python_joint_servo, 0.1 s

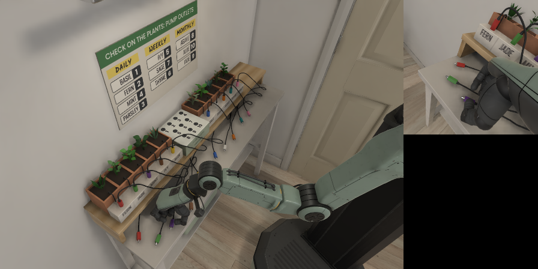R joints 40 18 96 6 -76 10, 590 -350 21, 14 15 -98, 71 -71 -1, 12, tips 22 34 129, 23 78 131, 8 53 89, -14 49 79. Torso joints 580. Base. Camera 733 48 884, -39 -57 -72, -83 56 0
arm.servo_j([0.690, 0.313, 1.674, 0.109, -1.328, 0.177])
arm.gripper.move(0.012)
arm.move_thumb(0.022, 0.034, 0.129)
arm.move_index(0.023, 0.078, 0.131)
arm.move_middle(0.008, 0.053, 0.089)
arm.move_ring(-0.014, 0.049, 0.079)
torso.move(0.580)
base.move(0.000, 0.000, 0.000)

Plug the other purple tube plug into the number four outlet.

arm.servo_j([0.711, 0.303, 1.676, 0.142, -1.322, 0.127])
arm.move_ring(-0.014, 0.049, 0.078)
